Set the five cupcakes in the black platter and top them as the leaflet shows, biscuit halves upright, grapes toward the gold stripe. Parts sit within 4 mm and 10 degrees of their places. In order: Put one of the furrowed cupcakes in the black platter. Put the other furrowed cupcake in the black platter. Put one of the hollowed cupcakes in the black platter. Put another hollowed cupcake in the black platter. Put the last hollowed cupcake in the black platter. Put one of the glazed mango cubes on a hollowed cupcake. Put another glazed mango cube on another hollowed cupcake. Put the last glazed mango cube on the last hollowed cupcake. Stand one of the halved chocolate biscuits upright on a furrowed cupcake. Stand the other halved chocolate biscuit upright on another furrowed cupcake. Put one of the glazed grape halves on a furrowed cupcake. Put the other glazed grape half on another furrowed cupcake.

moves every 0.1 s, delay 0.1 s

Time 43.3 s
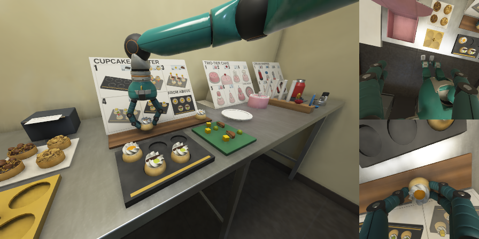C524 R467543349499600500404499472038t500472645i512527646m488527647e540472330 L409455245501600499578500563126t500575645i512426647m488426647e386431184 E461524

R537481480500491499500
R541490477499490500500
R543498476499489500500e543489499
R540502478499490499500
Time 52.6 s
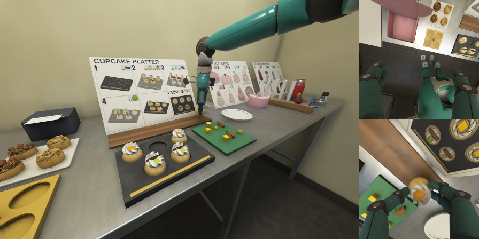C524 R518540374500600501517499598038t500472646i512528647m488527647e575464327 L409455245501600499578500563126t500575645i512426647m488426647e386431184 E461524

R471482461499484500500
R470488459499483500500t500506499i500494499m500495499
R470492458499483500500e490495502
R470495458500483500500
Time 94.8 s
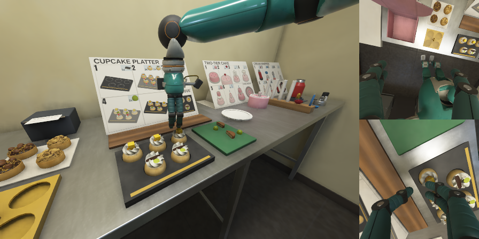C524 R492540338500600500513500401024t500479646i512520647m488520647e564466330 L409455245501600499578500563126t500575645i512426647m488426647e386432184 E461524

Ri500499499
R500497499
R502490496
R504485491
R507490485
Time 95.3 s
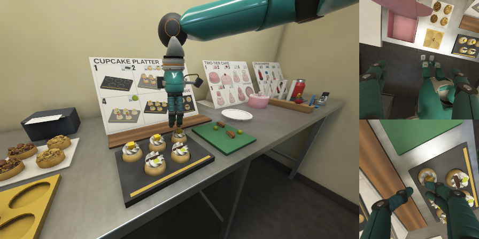C524 R492537337500600500513500401023t500479646i512519646m488520647e565465330 L409455245501600499578500563126t500575645i512426647m488426647e386431184 E461524

R507496484
R504499490
hold
hold
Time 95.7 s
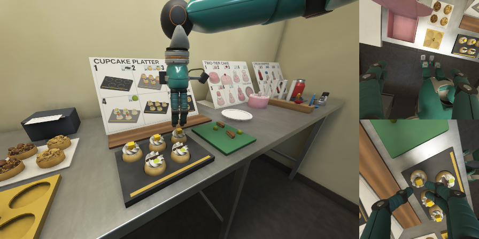C524 R494535332500600500513500401023t500479646i512519646m488520647e567464329 L409455245501600499578500563126t500575645i512426647m488426647e386432184 E461524

hold
hold
R514502502500498500500t500493500i500507501m500507500
R529504505500495500500t500487500i500513501m500512500
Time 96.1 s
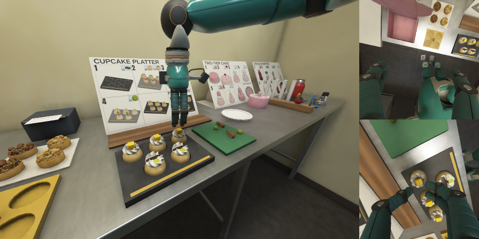C524 R496536332500600500514500401026t500478646i512521646m488521647e570463329 L409455245501600499578500563126t500575645i512426647m488426647e386431184 E461524

R542504508500493500500t500489500m500511500
R550503509500492500500i500507500
R554503509500490500500
R554504509500490500500
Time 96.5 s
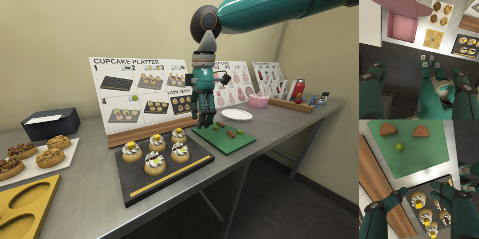C524 R517537336500600500526500403047t500467646i512532647m488531647e587459322 L409455245501600499578500563126t500575645i512426647m488426647e386431184 E461524

R552508509500490499500
R549513508500491499500
R540517507500493500500
R527518505500495500500
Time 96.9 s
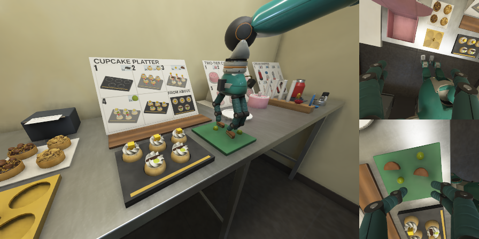C524 R539543339500600500539500408048t500467646i512532647m488532647e600454313 L409455245501600499578500563126t500575645i512426647m488426647e386432184 E461524

R514512503
hold
hold
hold
hold
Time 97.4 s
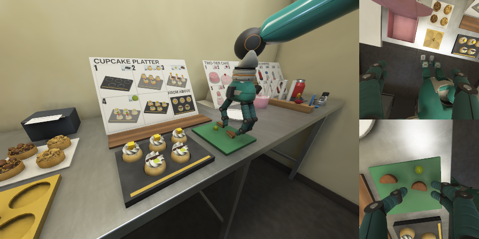C524 R541545339500600500540500409048t500467646i512532647m488532647e601453312 L409455245501600499578500563126t500575645i512426647m488426647e386431184 E461524

R500501500
R500503500
R501505500500501500500
R501505501
R501505501
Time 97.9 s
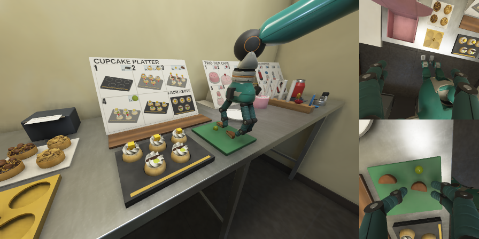C524 R541547339500600500540500408048t500467646i512532647m488532647e601454312 L409455245501600499578500563126t500575645i512426647m488426647e386431184 E461524

R501505501
R501505500
R500505500
R500504500
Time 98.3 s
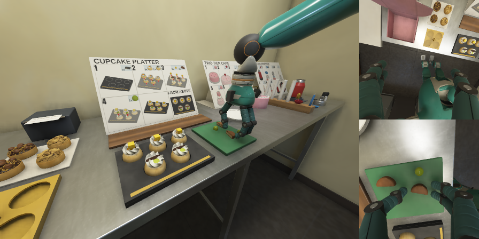C524 R542549340500600500540500408048t500467646i512532647m488532647e601455313 L409455245501600499578500563126t500575645i512426647m488426647e386431184 E461524

R500503500
R500503500
R500503500
R500502500
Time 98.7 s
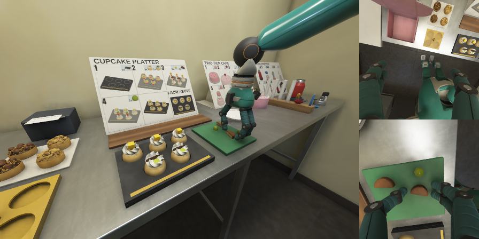C524 R542550340500600500540500408048t500467646i512532647m488532647e600456313 L409455245501600499578500563126t500575645i512426647m488426647e386431184 E461524

R500502500
R500503500
R500500500
hold
hold
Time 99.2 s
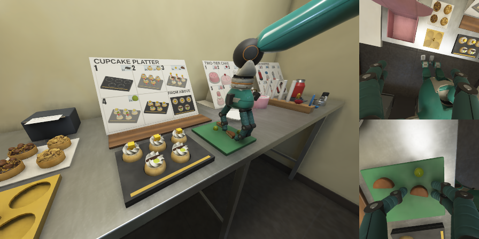C524 R542551340501600500540500408048t500467646i512532647m488532647e600456313 L409455245501600499578500563126t500575645i512426647m488426647e386432184 E461524

hold
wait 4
Rt500508500i500492500m500492500
Rt500502500i500499500m500499500
R500500500500501501500t500505499i500495499m500496499
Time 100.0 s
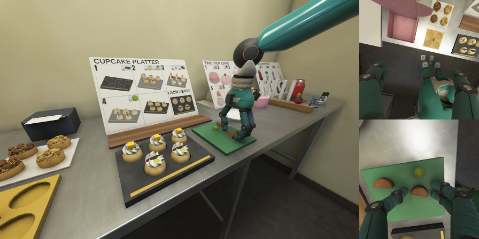C524 R542551340500600500540500408040t500471646i512528647m488528647e600456313 L409455245501600499578500563126t500575645i512426647m488426647e386431184 E461524

Rt500509497i500492498m500493498
R500500500500500500500t500512497i500490498m500490498
hold
Rt500508498i500495499m500491498
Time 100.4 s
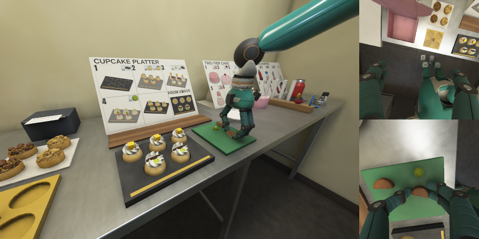C524 R542551340500600500539500408029t500477644i512520645m488526646e600456313 L409455245501600499578500563126t500575645i512426647m488426647e386431184 E461524

Rm500489498
Ri500497500
hold
Rt500508498
R500500500i500499500m500488498
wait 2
R499491500502498501500
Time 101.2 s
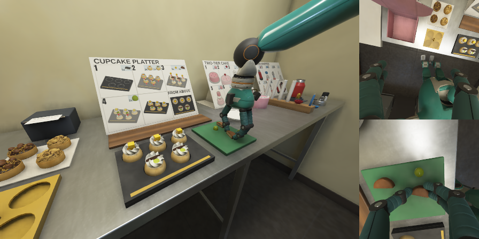C524 R542551340500600500539500408026t500478644i512516645m488526647e600456313 L409455245501600499578500563126t500575645i512426647m488426647e386432184 E461524

R496478500504495502500
R488467499508490503500t500509498i500499500m500487496
R478462498512485504500
R467465499516481504500
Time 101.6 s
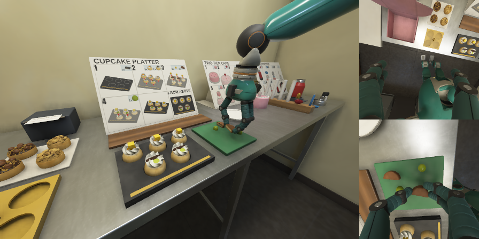C524 R536538340495599511552512415026t500478645i512515645m488526647e603450309 L409455245501600499578500563126t500575645i512426647m488426647e386431184 E461524

R459472499518479503500
R454481498520478502500
R450488498521478502500
R449493499522479500500
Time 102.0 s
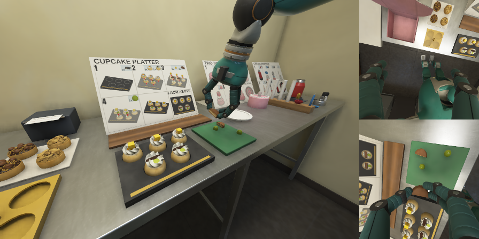C524 R519529340486593533572532439026t500478645i512515645m488526647e597454315 L409455245501600499578500563126t500575645i512426647m488426647e386431184 E461524

R448497499522480499500
R448499499522482498500e456527526
R450500498521484497500
R456500499517487497500
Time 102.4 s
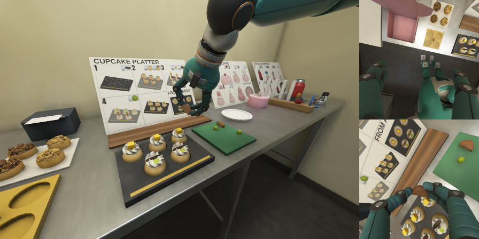C524 R497527340476579556586544475026t500478645i512515645m488526647e578465326 L409455245501600499578500563126t500575645i512426647m488426647e386431184 E461524

R465499499513491497500
R479499500508495498500
hold
R500500500501499501500
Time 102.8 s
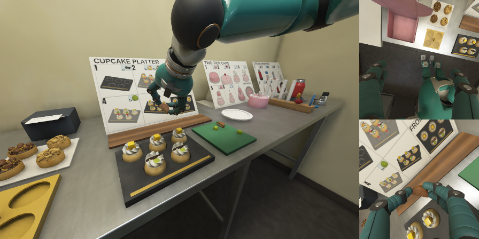C524 R484527341472571565590543492026t500478645i512515645m488526647e568470329 L409455245501600499578500563126t500575645i512426647m488426647e386431184 E461524

hold
hold
hold
B495501504
